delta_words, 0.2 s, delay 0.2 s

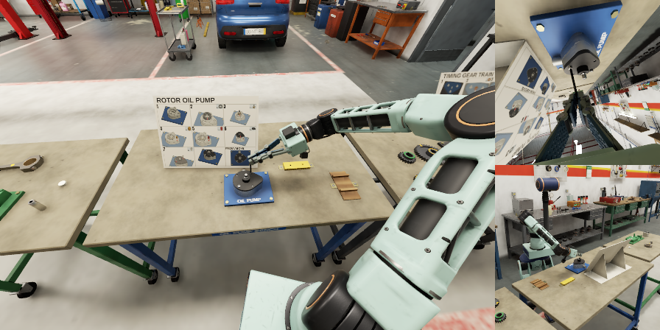R 24 460 446, -88 44 -18, 21 1 -98, 5. Base. Head 12 48. Camera 602, 0 74 67, 100 0 0

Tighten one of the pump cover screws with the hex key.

R left 2 down 1 near 2 cw 18 close 5 B500500500 E499500
